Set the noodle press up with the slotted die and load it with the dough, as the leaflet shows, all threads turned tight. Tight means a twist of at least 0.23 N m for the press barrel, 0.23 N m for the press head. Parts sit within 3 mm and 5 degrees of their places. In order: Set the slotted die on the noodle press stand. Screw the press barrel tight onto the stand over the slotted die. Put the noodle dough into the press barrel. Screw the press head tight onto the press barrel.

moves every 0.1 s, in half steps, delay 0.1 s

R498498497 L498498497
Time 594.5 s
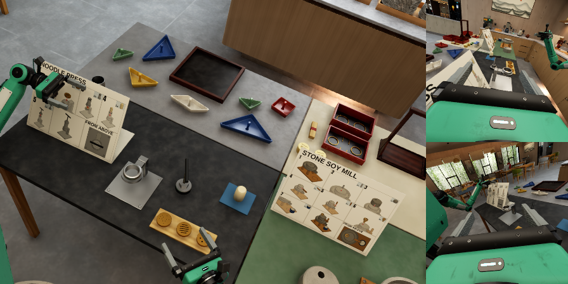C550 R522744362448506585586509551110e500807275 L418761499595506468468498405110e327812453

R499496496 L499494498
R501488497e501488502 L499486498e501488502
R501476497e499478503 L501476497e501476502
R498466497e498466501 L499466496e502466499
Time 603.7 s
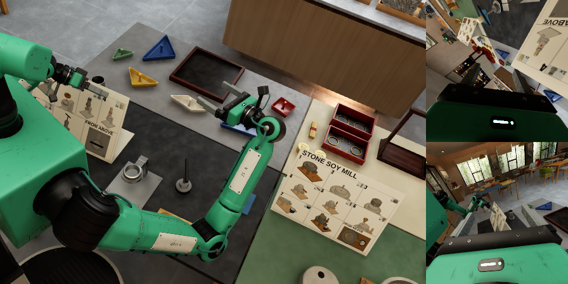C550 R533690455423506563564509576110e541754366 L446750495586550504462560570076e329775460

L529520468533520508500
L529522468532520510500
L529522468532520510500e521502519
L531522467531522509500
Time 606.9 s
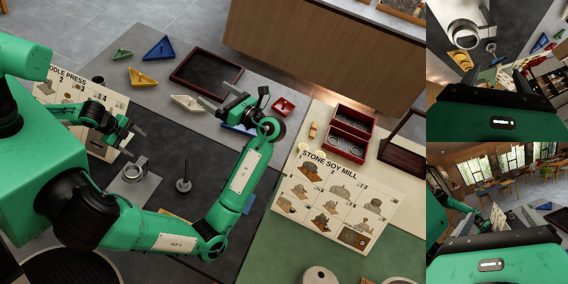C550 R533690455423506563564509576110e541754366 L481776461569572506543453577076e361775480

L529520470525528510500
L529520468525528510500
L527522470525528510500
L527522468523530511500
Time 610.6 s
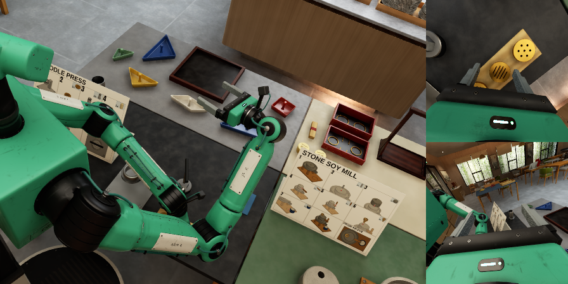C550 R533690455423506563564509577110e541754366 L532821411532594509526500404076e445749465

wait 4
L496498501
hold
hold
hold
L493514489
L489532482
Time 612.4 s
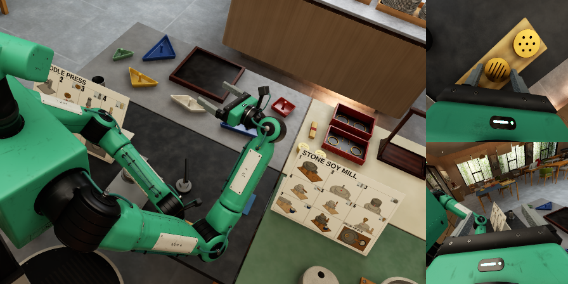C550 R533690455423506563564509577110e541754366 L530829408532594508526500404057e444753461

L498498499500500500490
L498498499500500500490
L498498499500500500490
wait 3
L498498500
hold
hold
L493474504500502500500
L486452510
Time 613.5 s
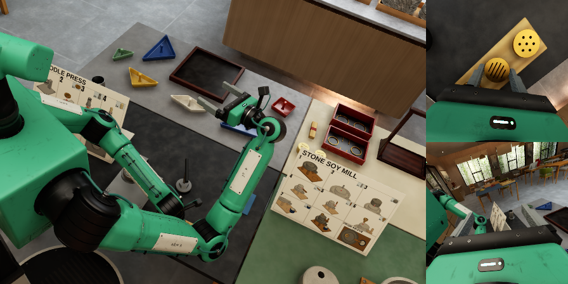C550 R533690455423506563564509576110e541754366 L530828408531595509526500404057e444752462

L467442523500506500500
L445442537500508500500
L431442547500510500500
L427442552500512500500
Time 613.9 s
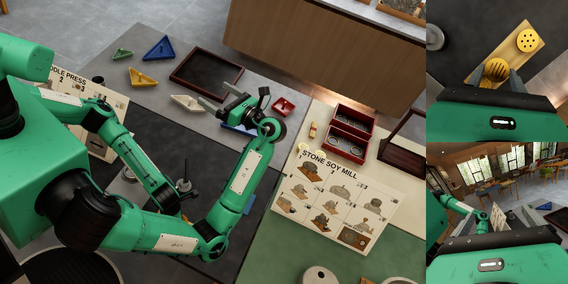C550 R533690455423506564564509576110e541754366 L522817413532594507522500402057e438748477

L427444552500512502500
L426444550500512502500
L426444550500512502500
L425444552500512500500
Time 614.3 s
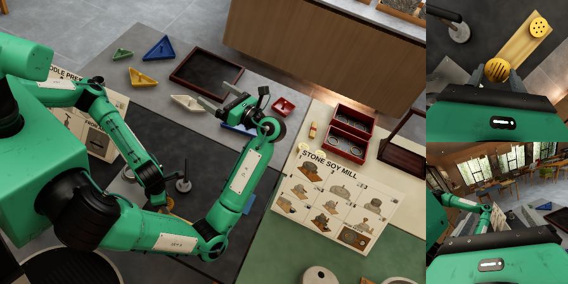C550 R533690455423506564564509576110e541754366 L509807423532594505514500401057e430744490

L425446552498512500500
L423450553498512500500e428468566
L421458555500514502500e421468562
L418466558500514500500
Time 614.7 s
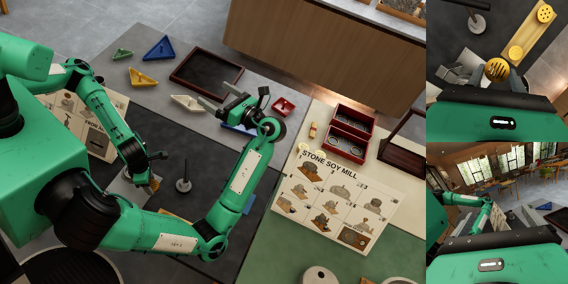C550 R533690455423506564564509576110e541754366 L493796434533594501505499400057e416737505

L416478559500512500500
L414490559500512500500
L419500556500512500500
L426506550500512500500
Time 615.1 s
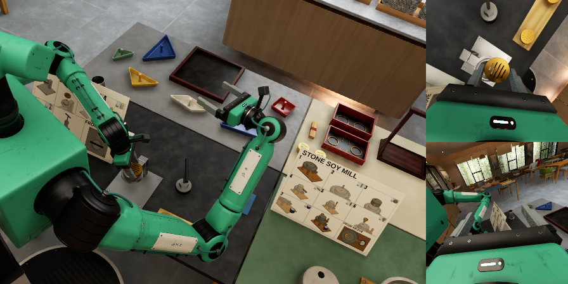C550 R533690455423506563564509577110e541754365 L474791448533594498494500400057e391728518

L442506538500508500500
L459504527500504500500
L477502516500502502500
L487500507
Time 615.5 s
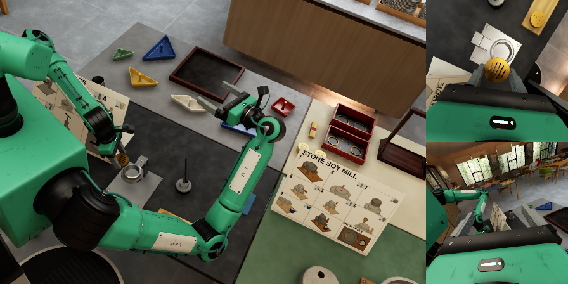C550 R533690455423506564564509576110e541754365 L464793455533594496489499401057e380726520

L494498501500502500500
hold
hold
hold
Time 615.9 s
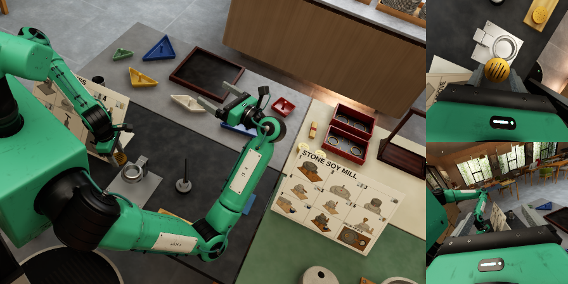C550 R533690455423506563564509576110e541754366 L463793456533594495488499401057e378725521

hold
hold
hold
L500498498
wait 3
L516502490
L535508483502498500500
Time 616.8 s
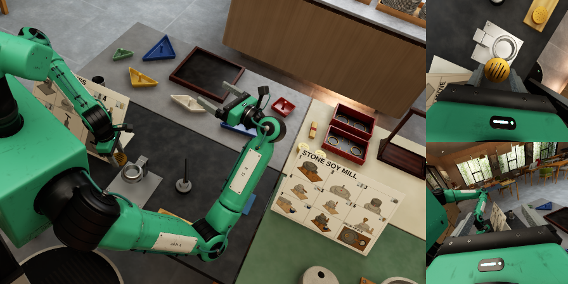C550 R533690455423506563564509576110e541754366 L464793456533594496488499401057e380725521

L548512477
L552514476
L541518481
L528518487501500498500
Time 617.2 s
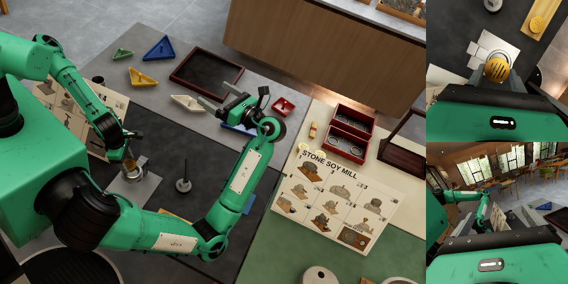C550 R533690455423506563564509576110e541754366 L474797452532595497489500401057e389728518

L511516493
L501514498
L498512499
L498510499
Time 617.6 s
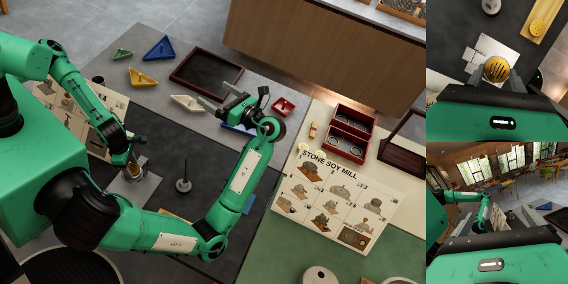C550 R533690455423506563564509577110e541754366 L476800451533594497489501401057e393731516

hold
L499508496500500500515
hold
hold
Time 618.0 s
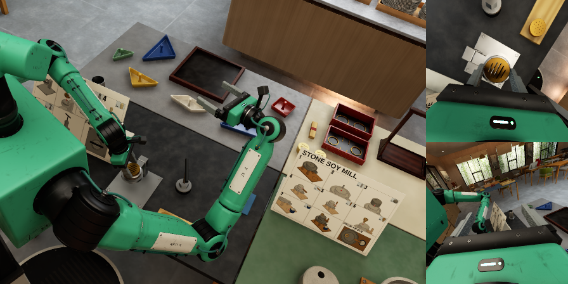C550 R533690455423506563564509576110e541754366 L476801451534594497489501401073e392732516

hold
hold
hold
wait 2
L494472510499496502500
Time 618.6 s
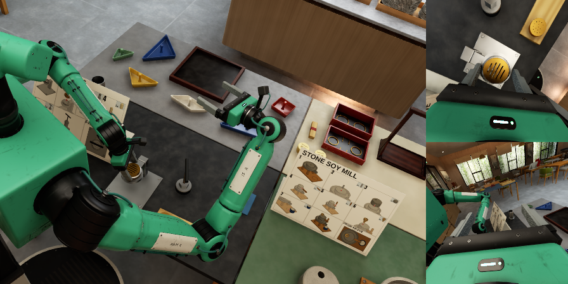C550 R533690455423506563564509576110e541754366 L476802450534594497489501401072e393732516

L489444521497490503524
L477432545493480504500
L464434567491470506500
L459434581489464507500
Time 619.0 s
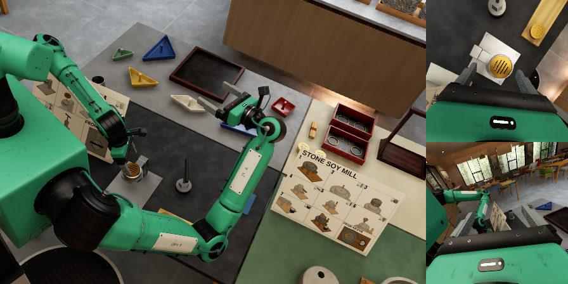C550 R533690455423506563564509577110e541754366 L474793455532595497497498400097e388727519

L457436583489464507500
L459436583489464507500
L459436583490462509500
L459436581492462508500
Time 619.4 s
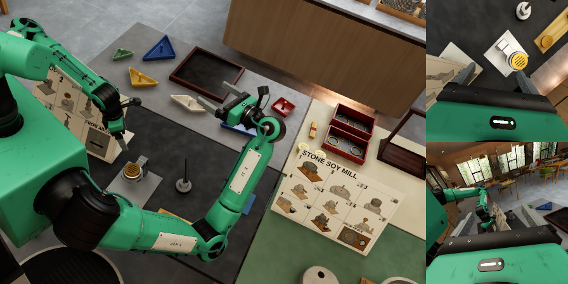C550 R533690455423506563564509576110e541754366 L465779473528596497523491403096e372716524

L459436581492464508500
L457438583492464508500
L458438585492462508500
L458446585494462508500
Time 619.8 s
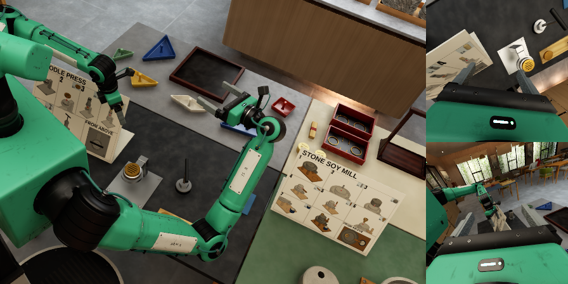C550 R533690455423506564564509576110e541754366 L457766491522597498549487414096e358707524

L456454588494462508500
L455466590494464508500
L454476592496464507500
L452490595496462507500
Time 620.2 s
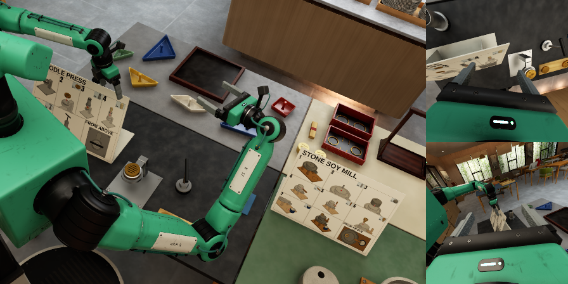C550 R533690455423506563564509576110e541754366 L447756513517599498574486434096e344701522

L452502595496462507500
L452520595498462509500
L454534588498462509500e489498497
L457550583498462507500
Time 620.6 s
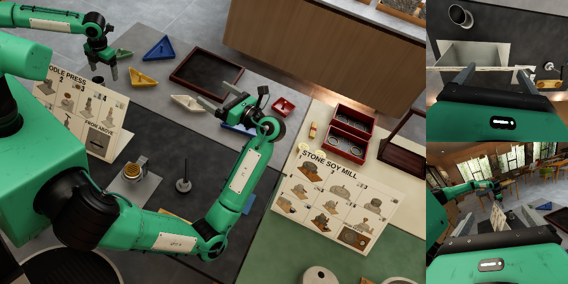C550 R533690455423506564564509576110e541754366 L438757531512599499588489454096e339700520

L461560580498462507500
L462568576500462508500
L465572571500462508500
L466574569501462506500
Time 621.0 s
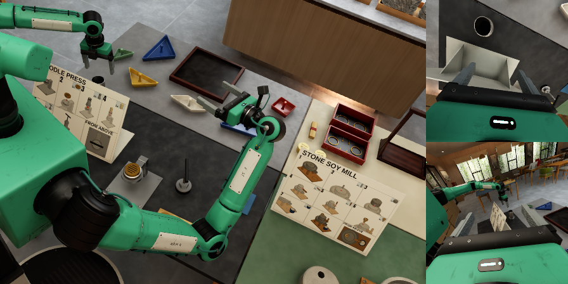C550 R533690455423506564564509576110e541754366 L429772551506600499599494485096e339704520

L466576569501462506500
L468576562501466506500
L474574552501472506500
L482566536503480503500
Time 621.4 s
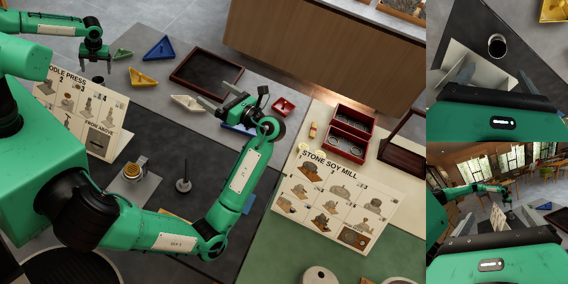C550 R533690455423506564564509576110e541754366 L423786564502600499600498508096e342708521

L492552517502490501500e526518504
L497528503
hold
hold
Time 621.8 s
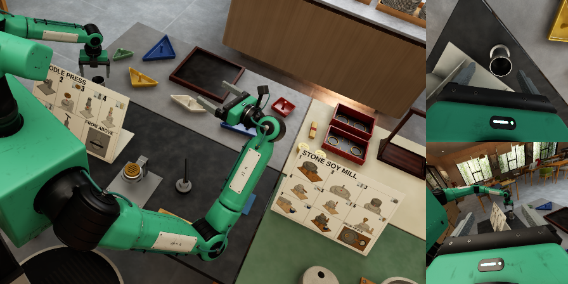C550 R533690455423506564564509576110e541754366 L420798569501600500598500518096e346712521

hold
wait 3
L501496498
hold
hold
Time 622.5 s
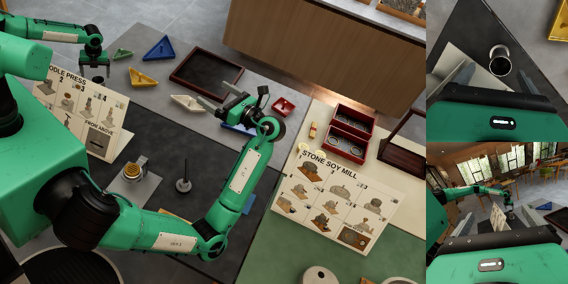C550 R533690455423506563564509576110e541754366 L420798569501600500598499518096e346712521

hold
L510518498
L516538500499500502500
L514552498
L506554499
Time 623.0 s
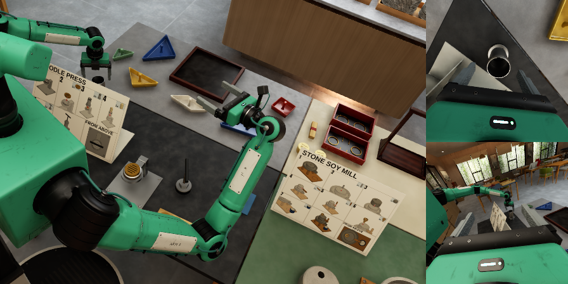C550 R533690455423506564564509576110e541754366 L422802569500600500598500518096e349714521

L499548496
L497534497
L500516498
L500504498
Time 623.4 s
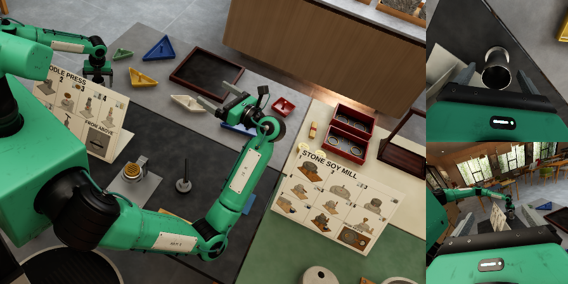C550 R533690455423506563564509576110e541754366 L423813569500600499598501518096e353719521

hold
L499498496500500500460
L499498496500500500460
L500498498500500500460
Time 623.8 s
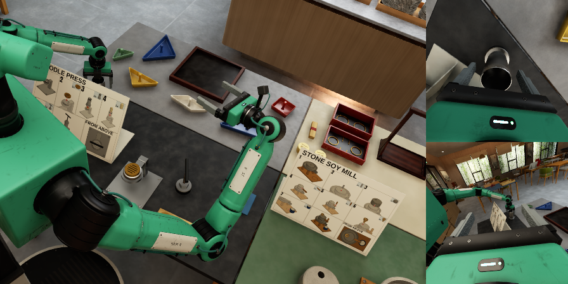C550 R533690455423506563564509576110e541754366 L423813569500600500598501518085e353719521

L500496498502500500460
L500498498500500500490
L500498498500500500490
L501498498500500502490
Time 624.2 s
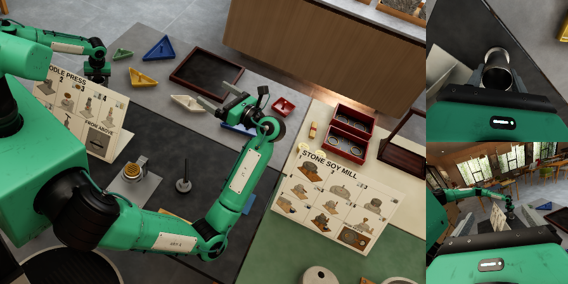C550 R533690455423506563564509576110e541754366 L423813569500600500598500518058e353719521

hold
hold
L500498498
hold
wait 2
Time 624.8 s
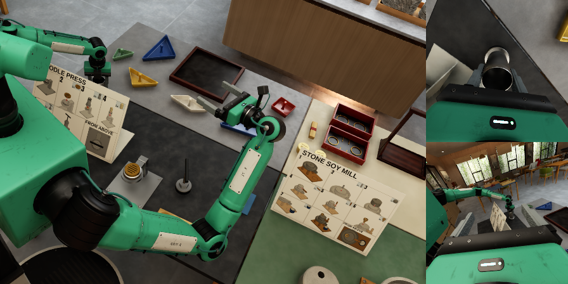C550 R533690455423506563564509576110e541754366 L423813569500600500598500518058e353719521

L501472496500496500500
L504442491500492500500
L510412481502482500500e481458507
L515394469502472500500
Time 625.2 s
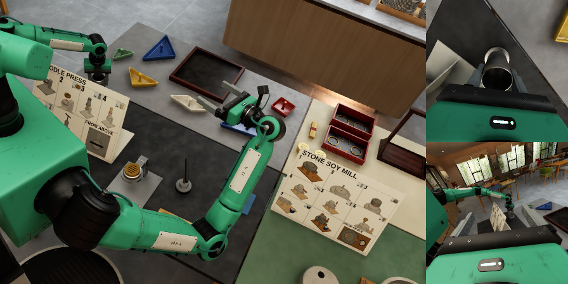C550 R533690455423506563564509576110e541754366 L424806568500600499598501522058e351717521

L519388462502464500500
L521388462500462500500
L521388462500462500500
L521386462500460498500
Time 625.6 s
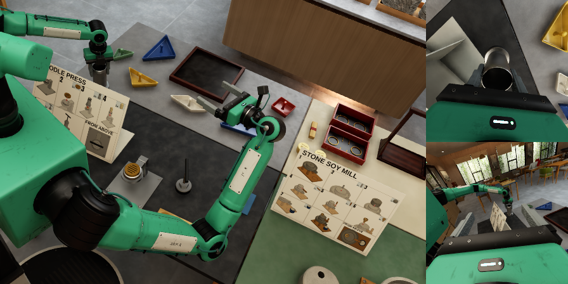C550 R533690455423506564564509576110e541754366 L427784561499600500589501546058e346708522

L521388460501460498500
L521386460502460500500e503464505
L523386459500462500500e508462506
L522388457500462500500
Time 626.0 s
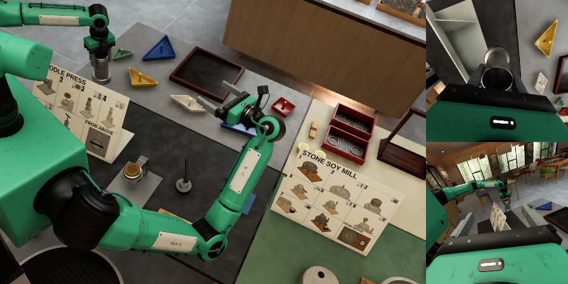C550 R533690455423506563564509577110e541754366 L432759552500600500570500572058e344700522

L525392454500460500500
L528398447500460500500
L536414433501460498500
L543434419501460498500
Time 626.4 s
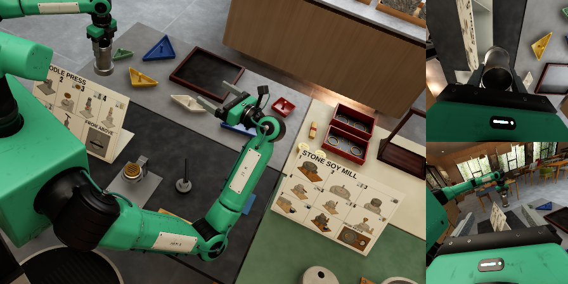C550 R533690455423506563564509577110e541754366 L436741544499600500549501587058e346695523

L548458407500462500500e544486511
L553474400500462500500e551488512
L556490395500462500500
L554500397502462500500
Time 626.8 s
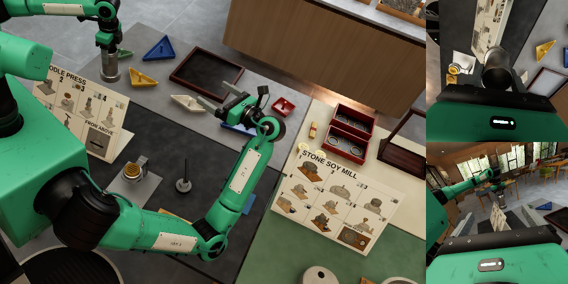C550 R533690455423506563564509577110e541754366 L447734524500600500523500597058e353692525

L553510400502460500500
L549522401500460498500
L547536403500462498500e571518502
L546546408500462500500e576522499
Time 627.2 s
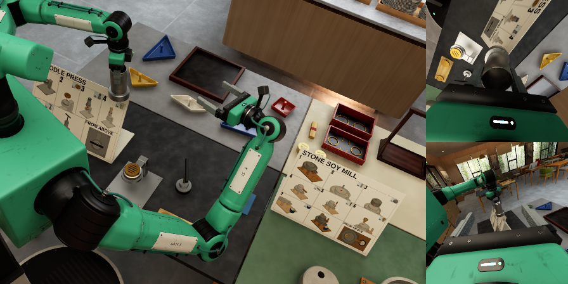C550 R533690455423506563564509577110e541754366 L457738503500600500494500600058e367694527

L545552410500462500500e580526496
L543556410500462498500e577532493
L542556413501462498500e579536488
L542556415500460498500e578538484
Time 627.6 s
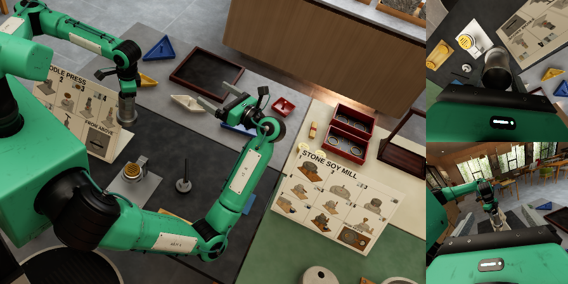C550 R533690455423506563564509576110e541754366 L468752482500600500463500593058e387702525

L542560415500460500500e581542479
L540558415500462500500e582544473
L539556418500466498500e573544471
L534554425500468498500
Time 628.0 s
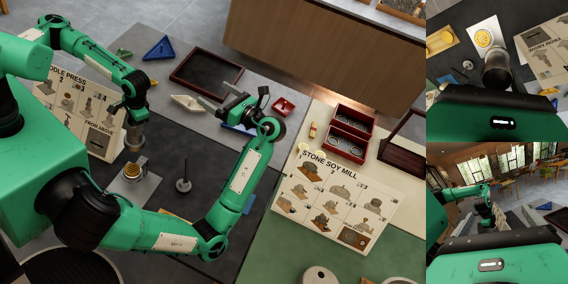C550 R533690455423506563564509577110e541754366 L477765465499600500439500579058e403711520

L525544446500476500500
L514532467500484500500
L504518484500492498500
L500508492500496498500
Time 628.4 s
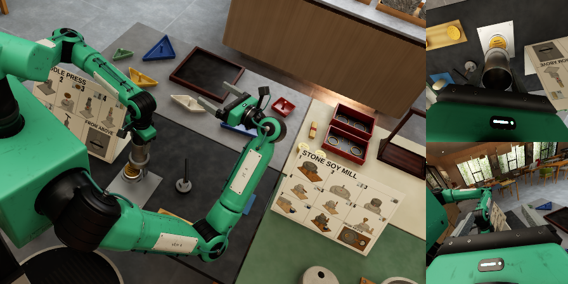C550 R533690455423506563564509577110e541754366 L482773457499600500429500570058e410716516

hold
hold
hold
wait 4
L496496499
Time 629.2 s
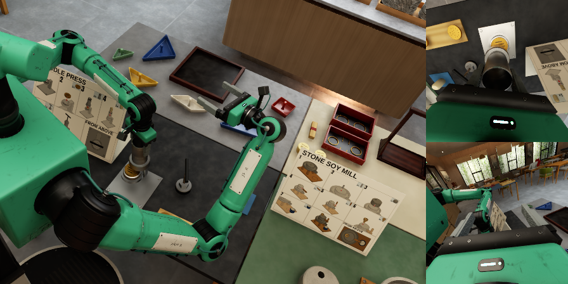C550 R533690455423506563564509576110e541754365 L482774456500600500428500570058e411718516

L494496501
hold
hold
hold
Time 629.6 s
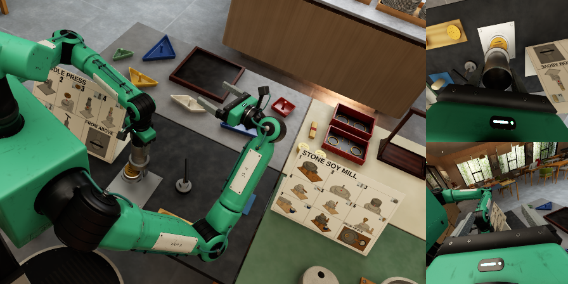C550 R533690455423506563564509576110e541754366 L481774456500600500428500570058e410718516

L484500486
L470504473502500500500
L468510471
L474514478
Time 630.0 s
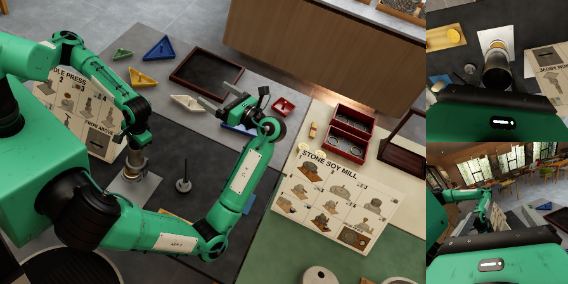C550 R533690455423506563564509577110e541754366 L477775452500600501428500570058e410720516

L484518487
L493520496
L498522500
L498522500500508500500
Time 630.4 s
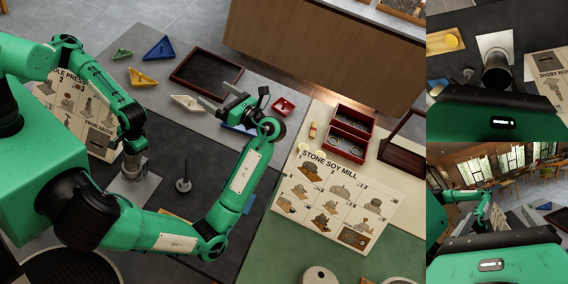C550 R533690455423506563564509576110e541754366 L475780451500600500428500570058e409722515

L496514499500546502500e505488503
L497510497503588505500e516472504
L497510497503610505500e517468504
L497510497503616505500e519470501
